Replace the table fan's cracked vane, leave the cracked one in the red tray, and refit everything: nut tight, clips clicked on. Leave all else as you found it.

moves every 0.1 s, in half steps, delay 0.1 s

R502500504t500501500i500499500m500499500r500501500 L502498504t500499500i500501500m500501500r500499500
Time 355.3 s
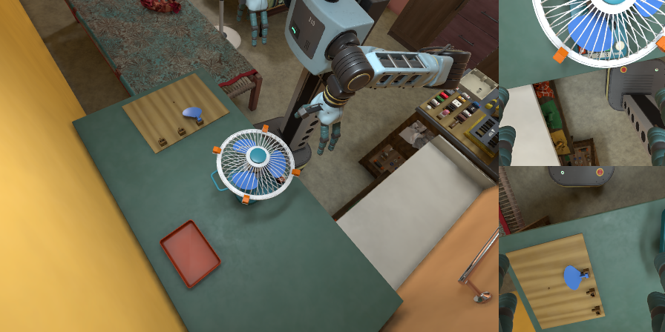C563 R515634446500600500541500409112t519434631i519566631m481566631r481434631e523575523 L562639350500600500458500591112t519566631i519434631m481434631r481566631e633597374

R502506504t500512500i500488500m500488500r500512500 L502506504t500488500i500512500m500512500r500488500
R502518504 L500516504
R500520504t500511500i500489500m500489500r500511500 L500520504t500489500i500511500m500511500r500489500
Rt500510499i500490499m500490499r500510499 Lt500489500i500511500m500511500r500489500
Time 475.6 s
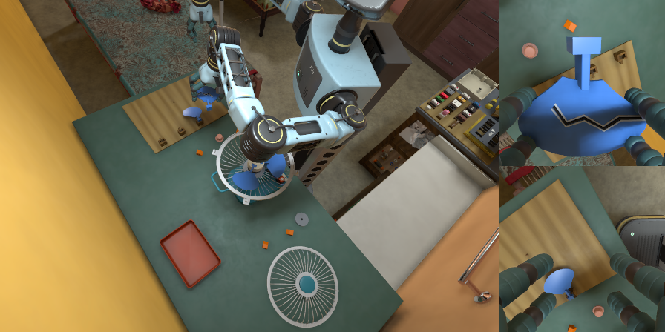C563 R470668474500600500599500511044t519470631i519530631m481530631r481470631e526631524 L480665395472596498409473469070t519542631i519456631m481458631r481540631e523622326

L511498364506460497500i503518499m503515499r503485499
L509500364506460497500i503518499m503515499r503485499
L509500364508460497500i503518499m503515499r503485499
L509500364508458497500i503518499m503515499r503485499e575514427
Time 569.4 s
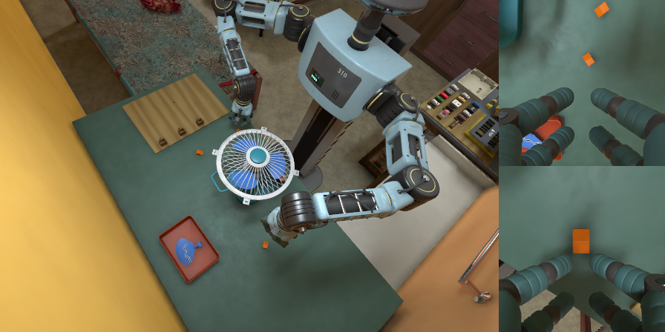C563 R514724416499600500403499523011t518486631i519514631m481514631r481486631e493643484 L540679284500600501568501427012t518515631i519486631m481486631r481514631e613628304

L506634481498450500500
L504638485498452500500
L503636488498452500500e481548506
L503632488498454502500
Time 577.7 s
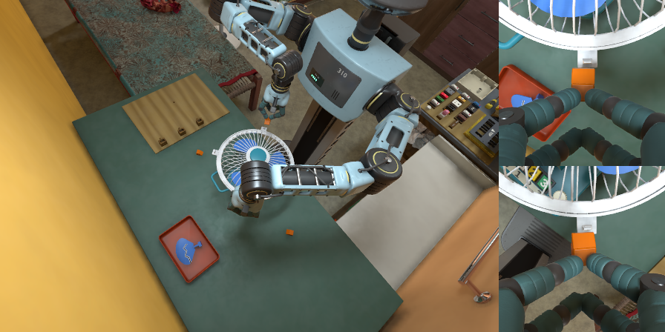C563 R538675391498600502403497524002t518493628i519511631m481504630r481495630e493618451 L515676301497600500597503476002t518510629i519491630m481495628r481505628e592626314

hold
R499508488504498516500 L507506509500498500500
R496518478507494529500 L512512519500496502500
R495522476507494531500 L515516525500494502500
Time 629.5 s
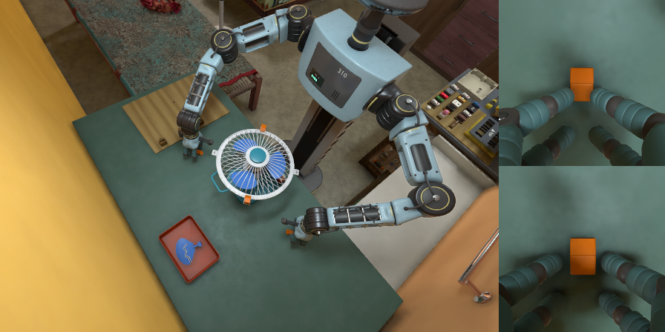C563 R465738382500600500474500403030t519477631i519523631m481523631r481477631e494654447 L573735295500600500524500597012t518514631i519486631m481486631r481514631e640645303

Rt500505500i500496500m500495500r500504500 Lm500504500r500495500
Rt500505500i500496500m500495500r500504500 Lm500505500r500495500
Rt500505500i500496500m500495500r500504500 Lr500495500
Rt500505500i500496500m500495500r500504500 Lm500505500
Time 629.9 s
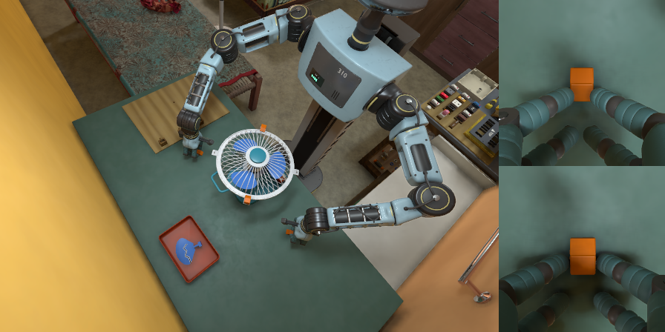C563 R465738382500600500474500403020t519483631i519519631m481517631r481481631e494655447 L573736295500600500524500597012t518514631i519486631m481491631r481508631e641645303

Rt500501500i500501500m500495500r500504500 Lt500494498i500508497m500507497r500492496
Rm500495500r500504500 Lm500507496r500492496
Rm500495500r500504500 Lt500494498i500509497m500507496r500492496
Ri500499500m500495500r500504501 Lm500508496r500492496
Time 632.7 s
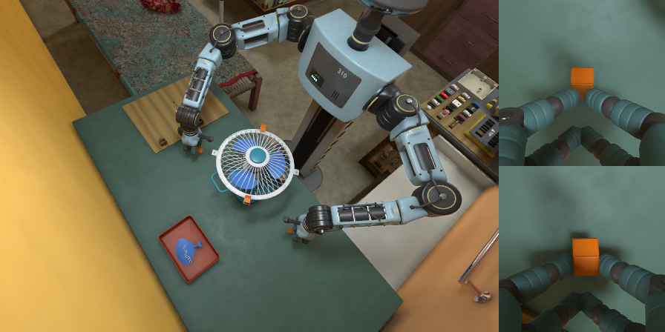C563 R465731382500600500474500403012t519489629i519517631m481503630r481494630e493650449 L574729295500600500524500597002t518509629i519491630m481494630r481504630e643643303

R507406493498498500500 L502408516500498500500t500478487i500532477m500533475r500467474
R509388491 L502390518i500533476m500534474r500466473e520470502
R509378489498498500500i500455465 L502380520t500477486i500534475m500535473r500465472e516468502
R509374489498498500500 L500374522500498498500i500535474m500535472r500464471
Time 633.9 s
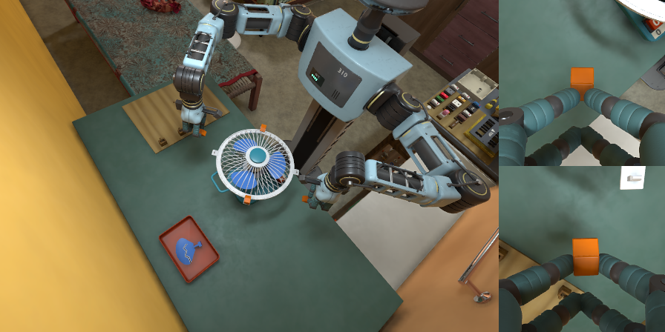C563 R473678368498600496479496402012t519489629i519517631m481503630r481494630e493628445 L573676313500600498520502598002t518509629i519491630m481495630r481504630e648630304

R534510446 L499502617502498500500
R521508470 L501506597
L502506574
L501502544
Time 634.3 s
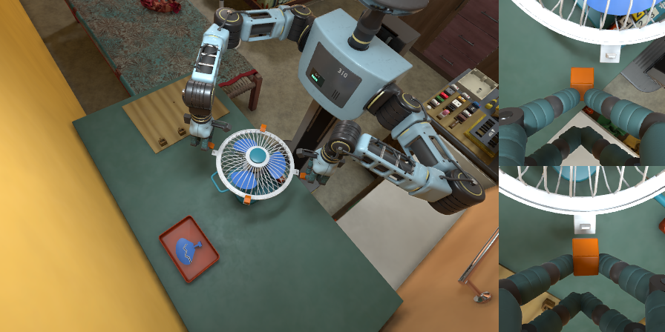C563 R480679357498600495480495402012t519489629i519517631m481503630r481494630e496628435 L572675332500600498519502598002t518509629i519491630m481495630r481504630e641628303

hold
hold
hold
hold
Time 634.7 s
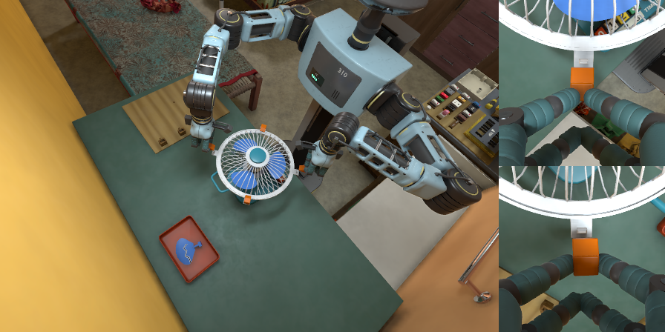C563 R481679357498600495480494402012t519489629i519517631m481503630r481494630e496628435 L572675337500600499519501598002t518509629i519491630m481495630r481504630e639627303

R514506500500500502500 L487508507
R528514499i500455464 L475516511498500500500e468496498
R528520499 L475522511e464494500
R520520500 L481520506
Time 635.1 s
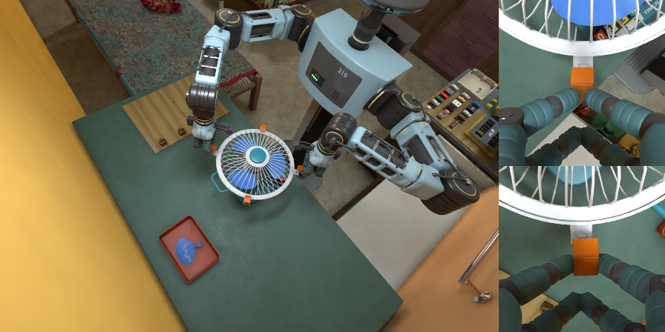C563 R483680356497600495480494402012t519489629i519517631m481503630r481494630e496629435 L570677338500600499519501598002t518509629i519491630m481495630r481504630e637627302

R512520501 L492518505
R506518503 L498516504
L500512504
R500504504
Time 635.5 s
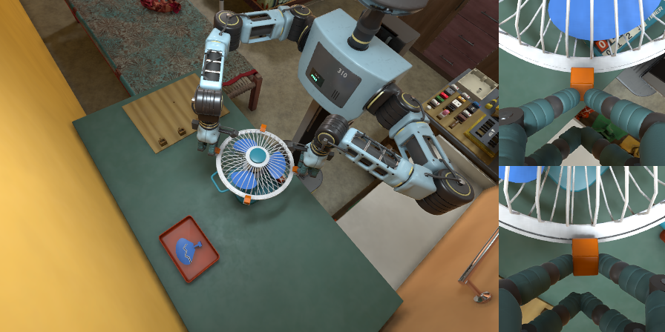C563 R485684356497600495480494402012t519489629i519517630m481503630r481494630e496630435 L568680338500600498519502598002t518509629i519491630m481495630r481504630e634627302

Re502494498
hold
L502498502
hold
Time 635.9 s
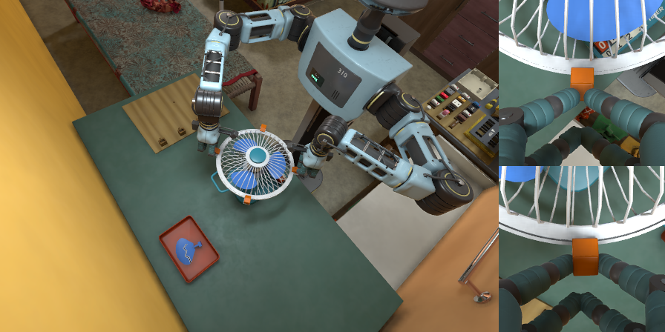C563 R485685356497600495480494402012t519489629i519517630m481503630r481494630e496630435 L568681338500600498519502598002t518509629i519491630m481495630r481504630e634627302

hold
R502502502 L500502502
R502506502t500521489i500462475m500467474r500533475 L500506502
Rt500507497i500485494m500487493r500513493
Rt500499500i500501500m500501500r500499500
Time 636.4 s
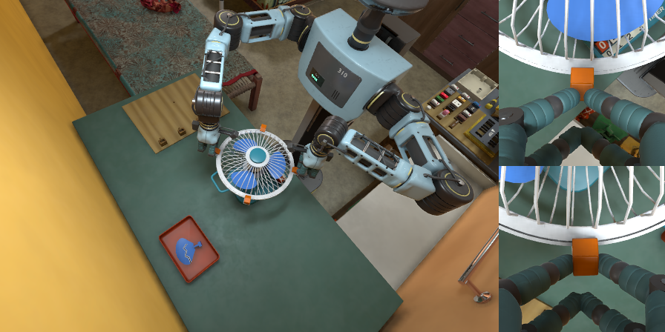C563 R485685356497600495480494402012t519489629i519517630m481504630r481494630e496630435 L568682338500600498519502598002t518509629i519491630m481495630r481504630e634628302

Rt500497500i500503500m500503500r500497500
Rt500496500i500505500m500505500r500495500
Rt500490501i500509500m500515500r500487500
hold
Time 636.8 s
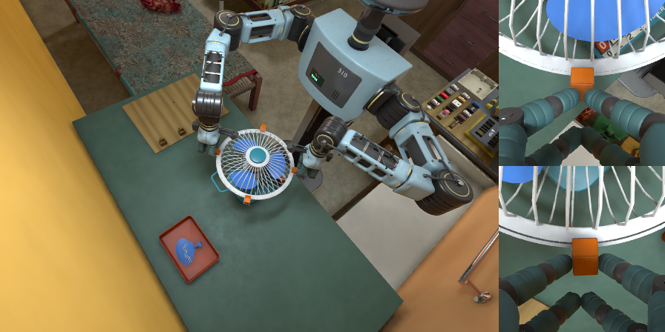C563 R485686356497600495480494402019t519485630i519520631m481507631r481491631e496630435 L568682338500600498519502598002t518509629i519491630m481495630r481504630e634628302

Rt500496501i500502500m500512500r500490500
Ri500497500m500506500r500495500
Rt500501500
R500498502
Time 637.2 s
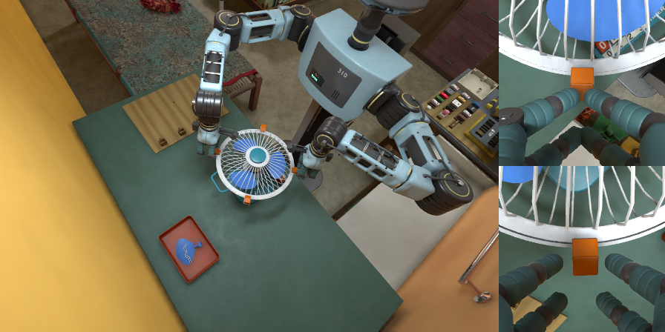C563 R485686356497600495480494402031t519478631i519525631m481521631r481479631e496630435 L568682338500600498519502598002t518509629i519491630m481495630r481504630e634628302

R500490502502500500500i500498500
R500480500506500497500t500502500i500497500m500499500r500501500
R500474498508500495500t500505499i500493498m500492498r500508498
R502476498508498495500t500504500i500496500m500496500r500504500
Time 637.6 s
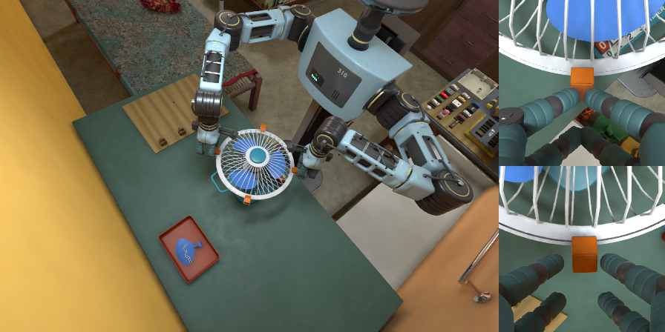C563 R485684356498600496480496402027t519479631i519522631m481521631r481478631e497630434 L568682338500600498519502598002t518509629i519491630m481495630r481504630e634628302

R502482500t500504501i500496501m500496501r500504501
R502486500502500500500t500503501m500498501r500502501
Rt500504501i500496501m500496501r500504501
Rt500506500i500495500m500495500r500505500
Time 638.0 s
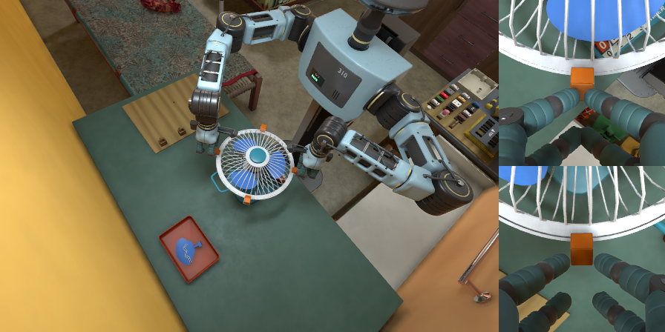C563 R485681355500600500480500402017t519484631i519517631m481517631r481483631e498629431 L568682338500600498519502598002t518509629i519491630m481495630r481504630e634628302

R500498504t500506500i500494500m500495500r500505500
Rt500506500i500494500m500494500r500505500
Rt500506500i500494500m500495500r500505500
Rt500506500i500494500m500495500r500505500
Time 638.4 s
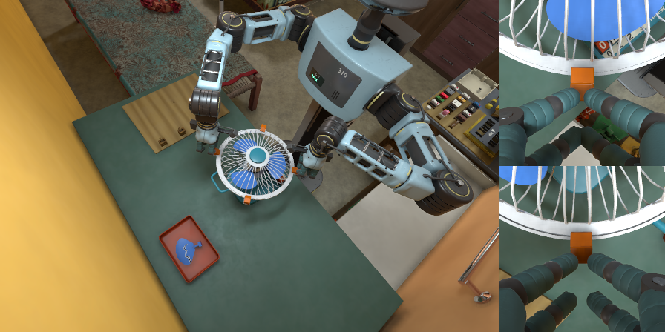C563 R485680355500600500480500402005t519490631i519511631m481511631r481489631e498628431 L568682338500600498519502598002t518509629i519491630m481495630r481504630e634628302

Ri500494500m500495500r500505500
Rt500506498i500492497m500492497r500508497
Rt500510494i500485492m500486493r500514493
Rt500504498i500494497m500496498r500504498
Rt500504498i500494497m500495498r500505498
hold
R500504504t500504498r500505498
R502508504t500503498m500495498
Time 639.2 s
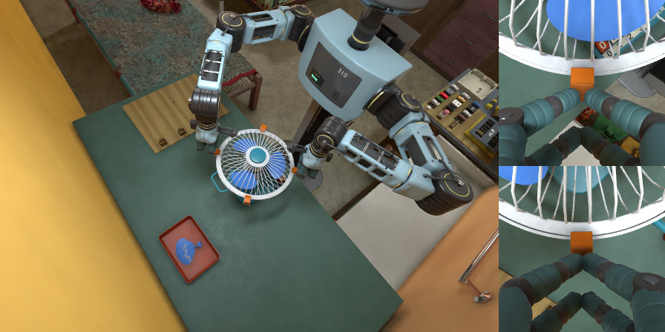C563 R485680355500600500480500402000t519495631i519507631m481506631r481494631e498628431 L568682338500600498519502598002t518509629i519491630m481495630r481504630e634628302

R502512504i500494497 L500502502
R502514504 L500506502
R500518504t500506497i500491496m500491496r500509496 L502510504
R500522504t500518490i500473483m500474483r500526483 L500514502
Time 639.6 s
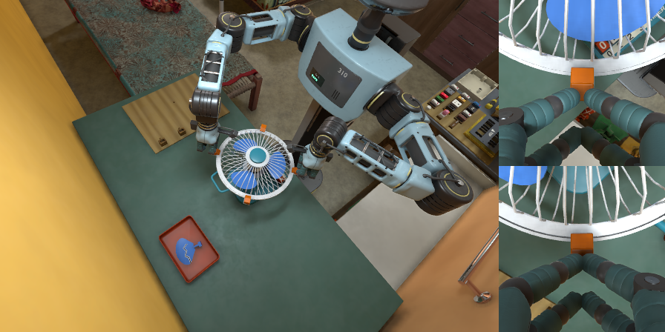C563 R485682355500600499480499402000t519495631i519507631m481506631r481493631e498629431 L568682338500600498519502598002t518509629i519491630m481495630r481504630e634628302

R500528504t500528481i500460467m500461467r500539467 L500518502
R498532502t500530478i500458462m500458461r500542462 L500520502500500498500
R498534502i500458463m500459462 L500522500
R496536500
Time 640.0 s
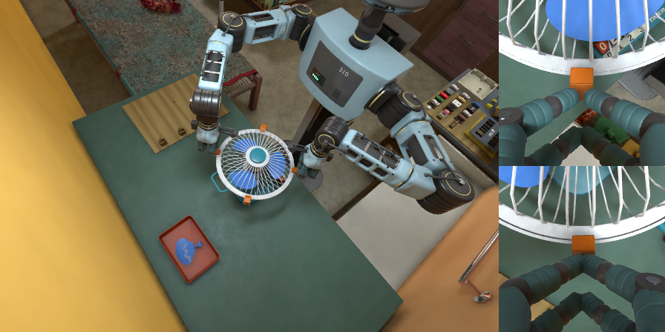C563 R486682356500600498480498402000t519497629i519506629m481504630r481495630e498630431 L568683339498600497519503598002t519508629i519490630m481495630r481504630e634628302

Rt500529479
R498534502
R498530502 L498524500
R498526502 L498528500
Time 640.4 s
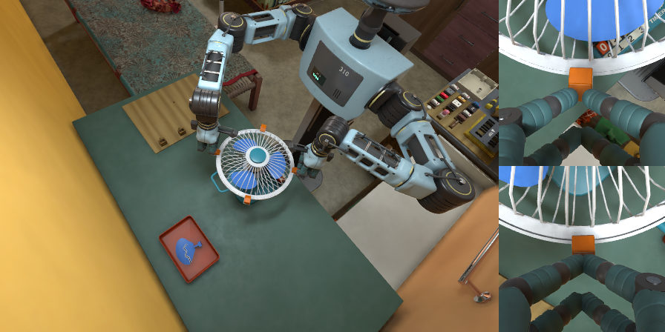C563 R485682356500600498480498402000t518497629i519506629m481504630r481495630e498630431 L568683339497600497518503598002t519508628i519489630m481495630r481504630e634628302

hold
hold
R498516500 L498516498
R498506500t500529480i500458465m500459463r500540464 L498508498
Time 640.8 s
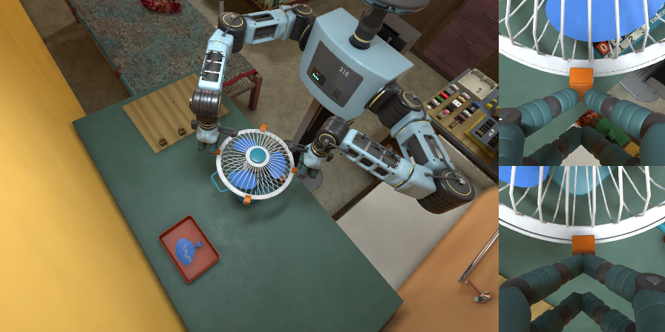C563 R486682356500600498480498402000t518497629i519506629m481504630r481495630e498630431 L568683339497600497518504598002t518508629i519490629m481495630r481504630e634629302

R498498500t500519487i500468477m500469476r500530476 L498504500
R498492500t500499498i500493495m500494494r500506494 L498500500
R498490500t500484502i500514501m500515501r500485501
R500490500t500483502i500517501m500517501r500483501
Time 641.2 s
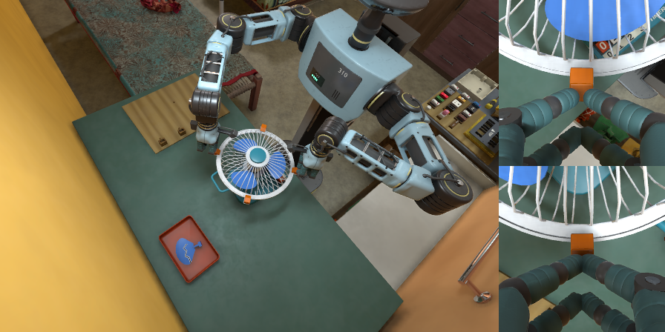C563 R485682355500600500480500402000t518494629i519506629m481505630r481494629e498630431 L568683339499600498519502598002t518509629i519490629m481495630r481504630e634629302

Rt500486502i500516502r500485502
hold
hold
hold
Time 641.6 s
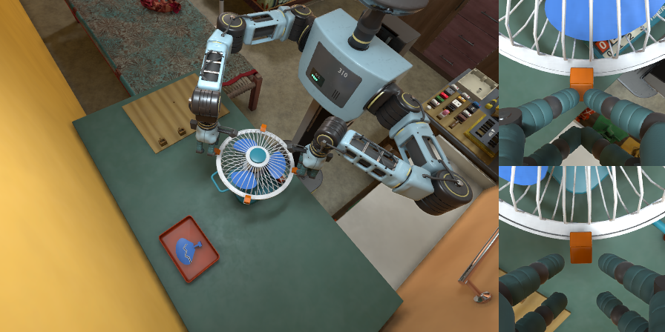C563 R485681355500600500480500402027t518478631i519522631m481521631r481479631e498629431 L568683339500600498519502598002t518509629i519490629m481495630r481504630e634628302

R500502502
R500506502
R500514504
R500520504
R500524504
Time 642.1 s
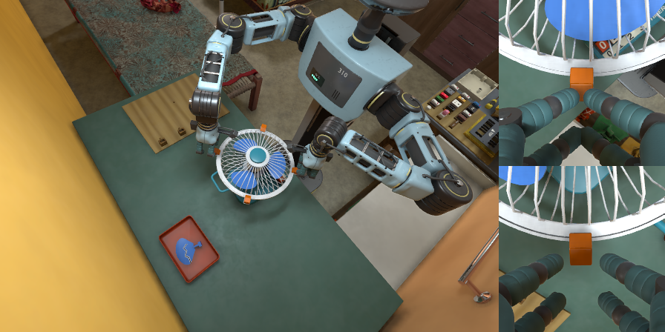C563 R485682355500600500480500402028t518478631i519522631m481522631r481478631e498629431 L568683339500600498519502598002t518509629i519490629m481495630r481504630e634628302

R500522502
R500514502
hold
hold
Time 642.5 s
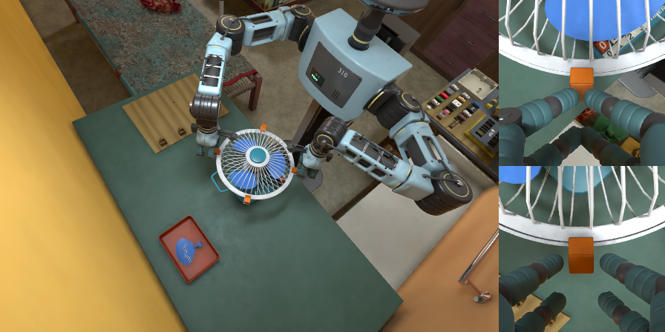C563 R485685355500600500480500402028t518478631i519522631m481522631r481478631e498631431 L568683339500600498519502598002t518509629i519490629m481495630r481504630e634628302

Rt500505500i500496500m500495500r500505500
hold
Rt500505500i500496500m500495500
Rt500505500i500496500m500495500r500505500
Rt500505500i500496500m500495500r500505500
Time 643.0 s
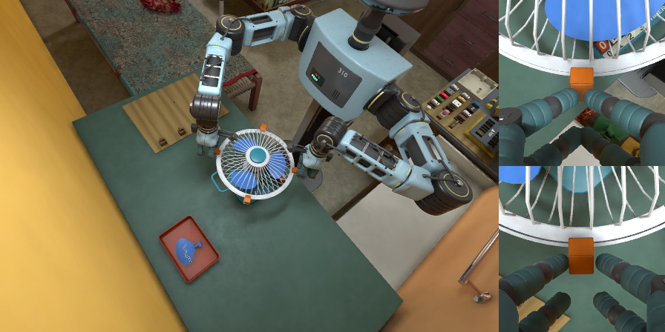C563 R485685355500600500480500402019t518483631i519518631m481517631r481483631e498631431 L568683339500600498519502598002t518509629i519490629m481495630r481504630e634628302

Rt500500499i500496500m500495500
Rt500499499i500501500m500495500r500505500
Ri500501500m500495500r500505500
Rm500495500
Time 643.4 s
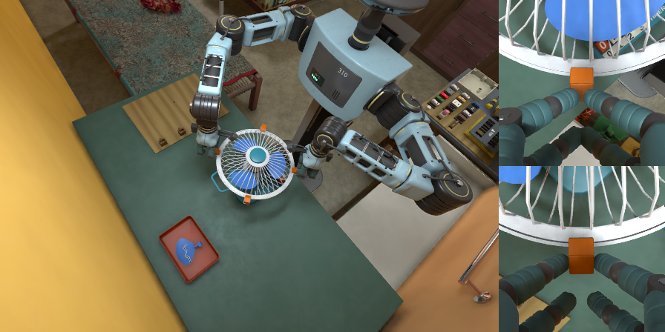C563 R485685355500600500480500402018t518483631i519517631m481511631r481488631e498631431 L568683339500600498519502598002t518509629i519490629m481495630r481504630e634628302

Rm500495500r500505500
Rm500495500r500505500
Rr500505500
Rt500511496i500482493m500483491r500516491
Rt500523489i500465480m500468476r500532477
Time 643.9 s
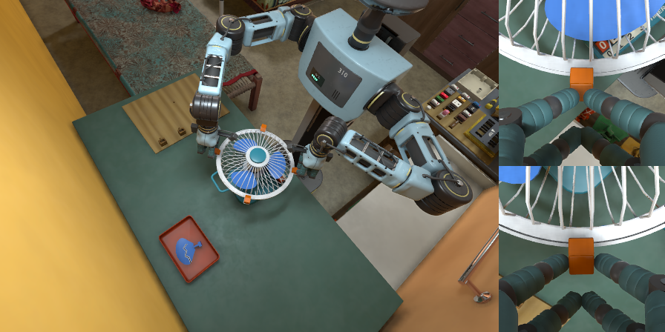C563 R485685355500600500480500402019t518483631i519518631m481507632r481493631e498631431 L568683339500600498519502598002t518509629i519490629m481495630r481504630e634628302

Rt500531481i500456466m500459461r500540462
Ri500458467m500460462
Rt500530482i500458467r500540463
Rm500460463r500539464
L500500500
L500498500
R500496502 L500496500
hold
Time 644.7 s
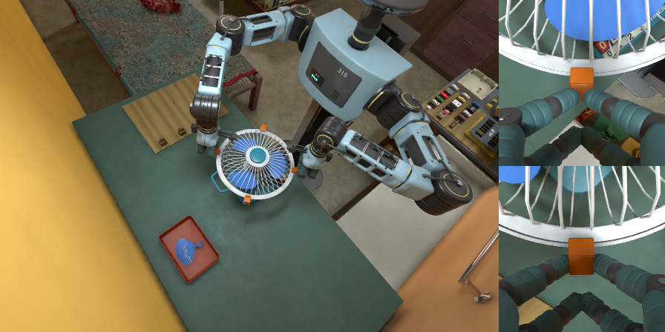C563 R485686355500600500480500402012t518486629i519514630m481504630r481495630e498631431 L568683338500600498519502598002t518509629i519490629m481495630r481504630e634628302

hold
Rt500523488i500465478m500467474r500532475 L500496502t500473482i500539468m500539465r500461464
Rt500508497i500487495m500487494r500512494 Lt500480488i500532478m500531476r500469476
Rt500499500i500501500m500501500r500499500 Lt500494497i500512494m500509493r500491493
Rt500497500i500503500m500503500r500497500 Lt500506502i500496501m500491501r500510501
Rt500496500i500505500m500505500r500496500 Lt500507502i500493502m500490501r500512501
Rt500491500i500509500m500515500r500486500 Lt500508502i500491502m500491502
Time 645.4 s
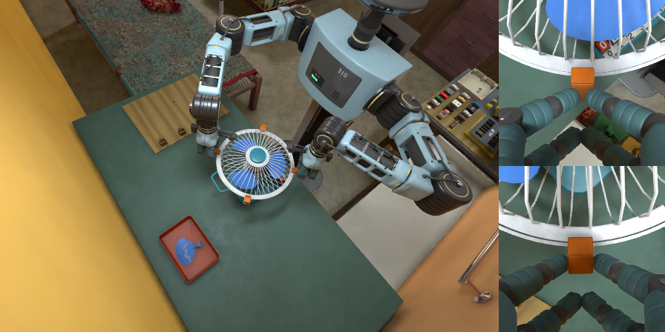C563 R485685355499600500480500402018t519482630i519517631m481507631r481492631e498631431 L568683338500600498519502598004t518511630i519490629m481492629r481508630e634628302

Rt500491500i500507500 Lt500505501i500494501r500506501
Rt500496501i500503500r500489500 Lt500501500
Rt500502501m500506500r500494500 Li500500501
Li500501500
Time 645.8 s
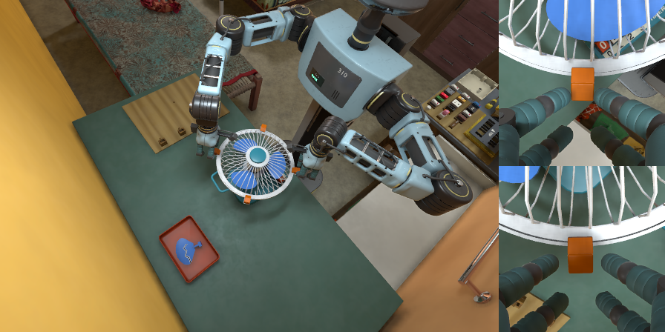C563 R485685355500600500480500402032t519475631i519523631m481520631r481480631e498631431 L568682338500600498519502598017t518517631i519483631m481485631r481515631e634628302

R502496504 L500496502
R502482504e503484494 L500482502
R501462506t500494500i500506500m500506500r500493500 L504462502t500506500i500494500m500493500r500507500
R502436520t500492500i500508500m500508500r500492500 L517438494t500514500i500485500m500485500r500515500
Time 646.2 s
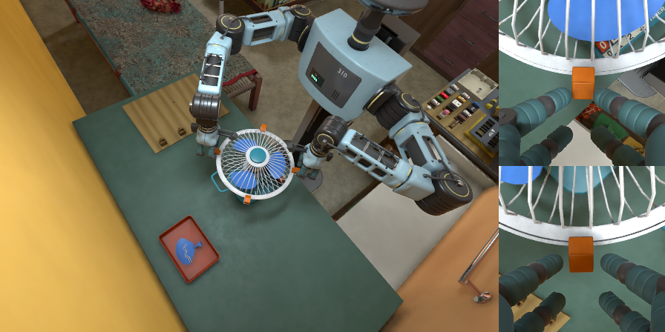C563 R485684355500600500480500402029t519478631i519523631m481523631r481478631e498630431 L568681338500600498519502598016t518517631i519484631m481484631r481516631e634628302

R502420538 L533420486i500486500
R505414560r500496500 L550416476
R506420572 L561420471e566490511
R505436568 L557436474e558494512
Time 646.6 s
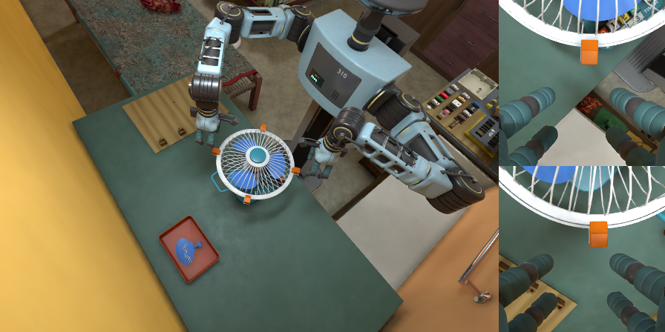C563 R485670362499600499480499402044t519470631i519530631m481530631r481470631e496624437 L574668335499600498519502598043t518530631i519470631m481471631r481529631e640626303

R504454554 L544454479e543496509
R501474532 L527474487
hold
hold
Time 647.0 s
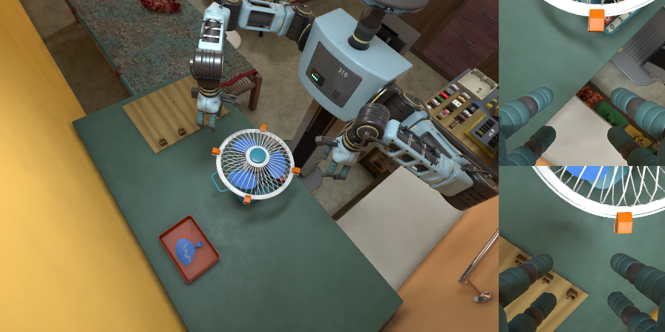C563 R486663370499600499480499402044t519470631i519530631m481530631r481470631e494621446 L581660332499600498519502598045t518530631i519469631m481470631r481530631e649625305

hold
R502498504
hold
hold
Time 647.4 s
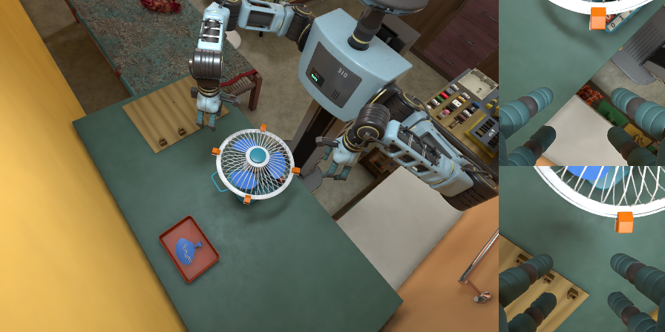C563 R486663370500600500480500402044t519470631i519530631m481530631r481470631e494620446 L581660331500600498519502598045t518530631i519469631m481470631r481530631e649625305

hold
hold
hold
hold
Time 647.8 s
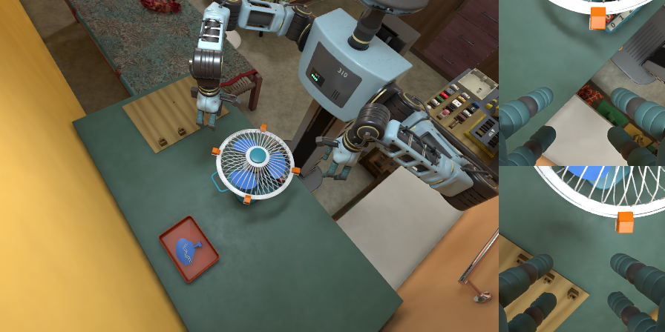C563 R486663370500600500480500402044t519470631i519530631m481530631r481470631e494620446 L581660331500600498519502598045t518530631i519469631m481470631r481530631e649625305

hold
hold
hold
hold
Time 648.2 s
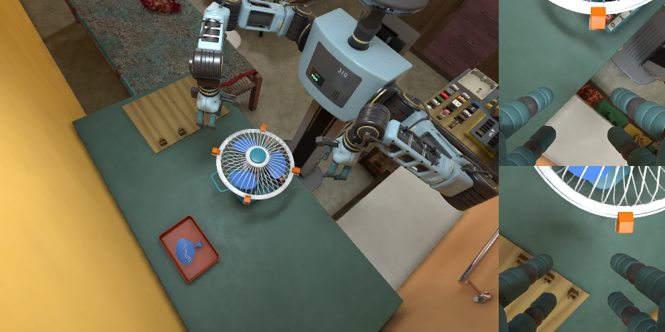C563 R486663370500600500480500402044t519470631i519530631m481530631r481470631e494620446 L581660331500600498519502598045t518530631i519469631m481470631r481530631e649625305

done
